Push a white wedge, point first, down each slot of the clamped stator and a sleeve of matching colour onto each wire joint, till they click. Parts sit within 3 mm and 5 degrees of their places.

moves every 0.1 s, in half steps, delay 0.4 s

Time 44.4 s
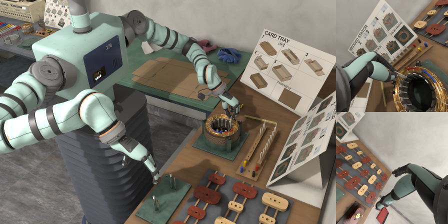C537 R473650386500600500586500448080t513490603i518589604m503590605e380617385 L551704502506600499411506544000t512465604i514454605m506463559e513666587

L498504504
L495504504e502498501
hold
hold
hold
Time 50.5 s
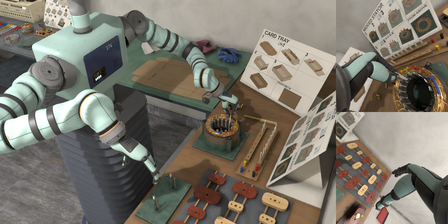C537 R473650386500600500586500448080t513490603i518589604m503590605e380617385 L551704506506600500400506507000t513468604i515457606m505463559e513668582

L504496502497494492500
L504496502499496493500
L504500500
L506502501
L506504501
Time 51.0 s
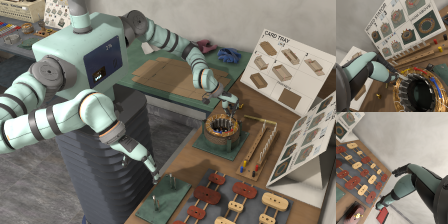C537 R473650386500600500586500448080t513490603i518589604m503590605e380617385 L552704506510599499401510503000t513468604i515457606m505463559e513668582

L506504501
L504504500
L501504503
L496504503
L495504502
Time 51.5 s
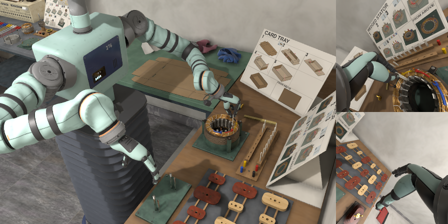C537 R473650386500600500586500448080t513490603i518589604m503590605e380617385 L553705506513599499401513502000t513468604i515457606m505463559e513669582

L496502503
hold
hold
L499502502
L497506501t501498500i500501500
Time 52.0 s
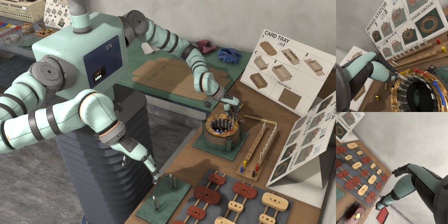C537 R473650386500600500586500448080t513490603i518589604m503590605e380617385 L553707506513599499401513502000t513468604i515457606m505463559e513669581

L497506501t500501500i500499500
L499504502t500501500
L496502503t500502499i500498500
L494496504t500502500i499496501
L492484503t500504500i499493501
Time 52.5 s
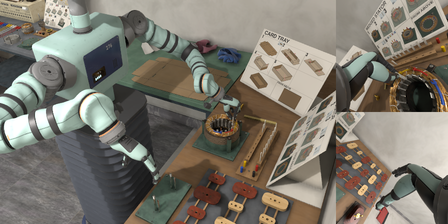C537 R473650386500600500586500448080t513490603i518589604m503590605e380617385 L553708506512599499401513502000t513468605i515456606m505463559e512670582

L498476504t500506500i498485500m500500501
L524478506500504500500t500504500i498485499m500500502
L552488508501512503500i499493498m500500503
L575504511501520503500i499500499m500500502
L589516514501526503500
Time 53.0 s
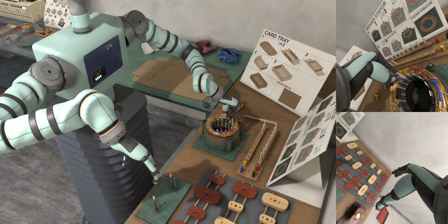C537 R473650386500600500586500448080t513490603i518589604m503590605e380617385 L552707506513599499401513502001t512472604i514454606m505463559e512670582

L593526516500530504500i500503500
L587530515500530504500
L574534513499530502500
L557536511499528502500
L535530507500522500500
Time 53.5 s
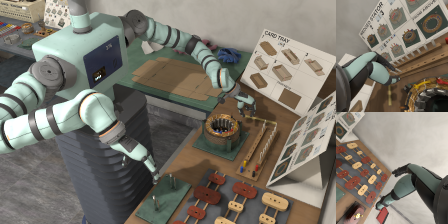C537 R473650386500600500586500448080t513490603i518589604m503590605e380617385 L571709508509600499402509519008t512475604i513445605m505463562e517662584

L516522504500516500500
L505512503
hold
hold
hold
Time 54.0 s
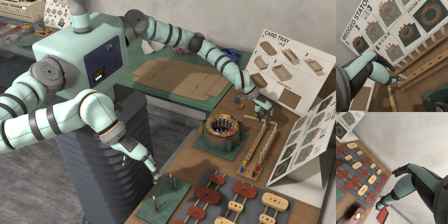C537 R473650386500600500586500448080t513490603i518589604m503590605e380617385 L587718511506600498410506542008t512475604i513447605m505463562e520658581

L499510502t500495500i500504500e501500494
L500522500
L498518499i500505500
L498510499t500495500i500505500
Lt500496500i501505500
Lt500496500i501505500
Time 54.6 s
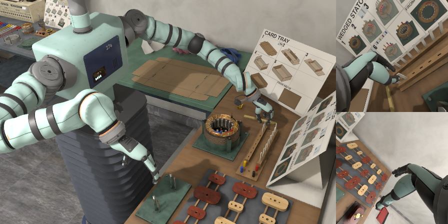C537 R473650386500600500586500448080t513490603i518589604m503590605e380616385 L587721511506600497410506544005t513473604i513448605m505463562e520658580

Lt500495500i501505500
Lt500498500i500502500
Lt500498499i500503499m500500499
L497496501m500500498
L497486501t501495498i501505498
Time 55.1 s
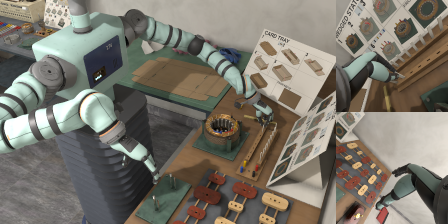C537 R473650386500600500586500448080t513490603i518589604m503590605e380616385 L587724511506600497410506544000t513467605i514454606m505463562e520659578

L498470504m500500498
L495448502
L484432501
L464422500500492500500
L442420500500480500500
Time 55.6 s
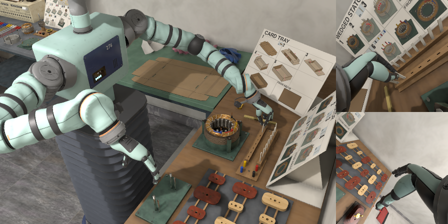C537 R473650386500600500586500448080t513490603i518589604m503590605e380617385 L587722511506600497410506544000t513467604i514456605m505463560e520659579

L422432498499464502500
L411446499499452502500e501498503
L403464497502448501500
L403482497502446501500
L419506497502446501500
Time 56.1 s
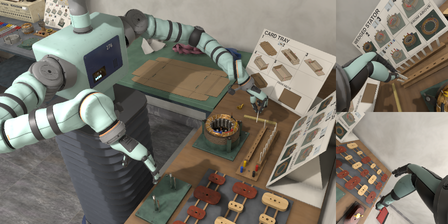C537 R473650386500600500586500448080t513490603i518589604m503590605e380616385 L580705510507600498407507537000t513467604i514456605m505463559e521653586

L438528498502450501500
L462534499502460501500
L482530500502472501500
L493516501
L499504502500496500500
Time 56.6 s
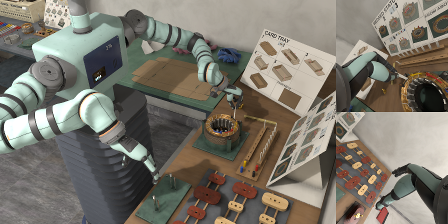C537 R473650386500600500586500448080t513490603i518589604m503590605e380617385 L554699510507600500401507485000t513467604i514456605m505463559e519659582

hold
hold
hold
L501496503501498498500
L504496505505496496500
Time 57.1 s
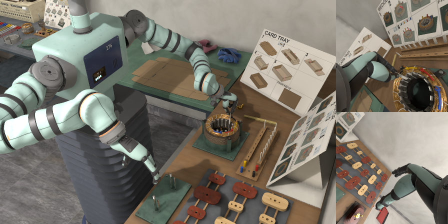C537 R473650386500600500586500448080t513490603i518589604m503590605e380617385 L551704510506600502405507468000t513467604i514456605m505463559e517666576

L507498504
L507502504
L506502505
L506502505498500499500
L504504505
L504504502
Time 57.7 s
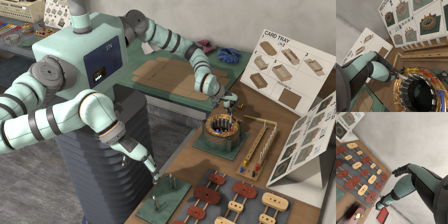C537 R473650386500600500586500448080t513490603i518589604m503590605e380617385 L552704510508600504406509466000t513467604i514456605m505463559e517666575

L499504502
L496506500
L496504500
hold
hold
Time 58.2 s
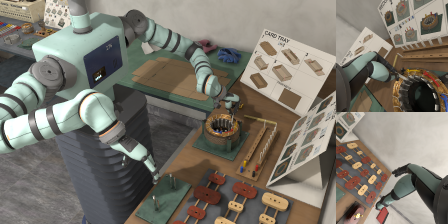C537 R473650386500600500586500448080t513490603i518589604m503590605e380617385 L554706511508600504406509466000t513467604i514456605m505463559e517666576

L496510503i500504499
L496522503t500498500i500502500
L499522502t500501500i501500500
L499518502i500499500e501498498
L497510501t500502500i500498500
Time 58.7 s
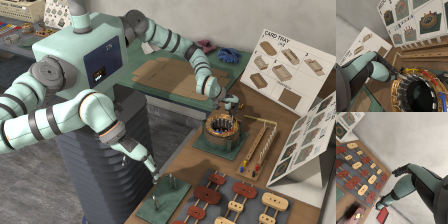C537 R473650386500600500586500448080t513490603i518589604m503590605e380617385 L553708510509600503406509466000t513467604i514456605m505463559e517666575

L499500502t500502500i499496500
L499486502t500504500i499491501
L503474504500502500500t500506500i498488499m500500501
L528474507500510500500t500504500m500500502
L557482511499520502500i499495498m500500503
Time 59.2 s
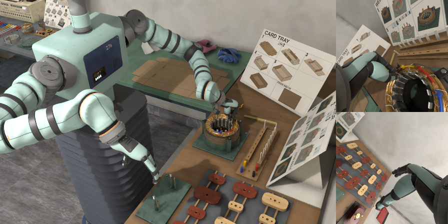C537 R473650386500600500586500448080t513490603i518589604m503590605e380617385 L553713510509600504406509466000t513469605i514456606m505463559e516667575

L579496516499536502500i500499500m500500502
L593508520499548502500
L597514520499554502500
L594520519497556501500
L579524516497554501500
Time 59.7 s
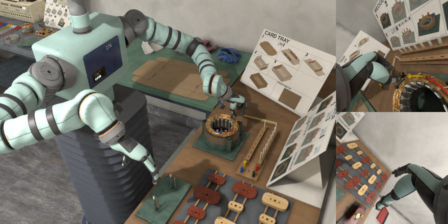C537 R473650386500600500586500448080t513490603i518589604m503590605e380617385 L562709512508600503403508477007t512474605i513446605m505463562e519662578

L562528514497552501500
L542526510496542498500
L521522506496528498500
L507512504498514499500
hold
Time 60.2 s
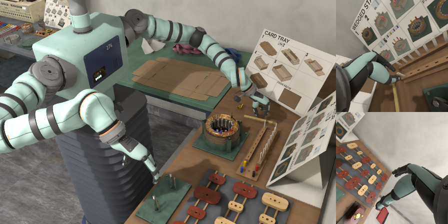C537 R473650386500600500586500448080t513490603i518589604m503590605e380617385 L584714516506600500403505523006t512474605i513447606m505463562e522653583

hold
hold
hold
L498496499e487526500
Le479548498
Le474552494
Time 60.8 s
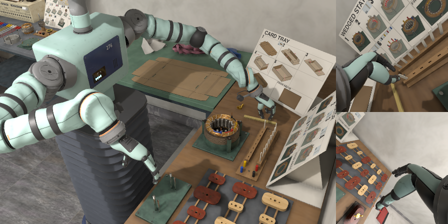C537 R473650386500600500586500448080t513490603i518589604m503590605e380617385 L591720517506600497411506544006t512474605i513447606m505463562e523652582

Le472554488
Le471552483
Le471552478
L497502501t500494500i500506500e474542476
L496514503e484526483
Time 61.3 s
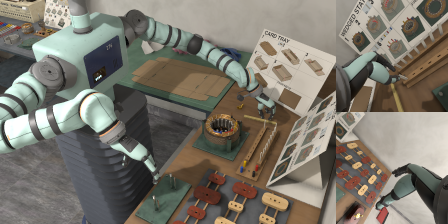C537 R473650386500600500586500448080t513490603i518589604m503590605e380617385 L591719517505600497411506544006t512474605i513447606m505463562e519660582

L496520503t500494500i501507500
L499516502t500494499i501507499
L500508500t500494500i501506499
Lt500497499
L497498501m500500499
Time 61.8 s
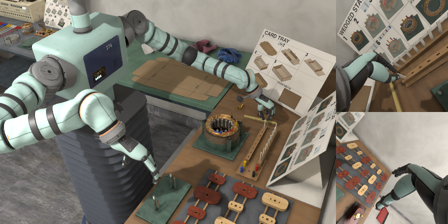C537 R473650386500600500586500448080t513490603i518589604m503590605e380616385 L590722517505600497410506544000t513470605i513452606m505463562e512672577

Lm500500498
Lt501498499
L499498502m500500498
L499494502
L499482502
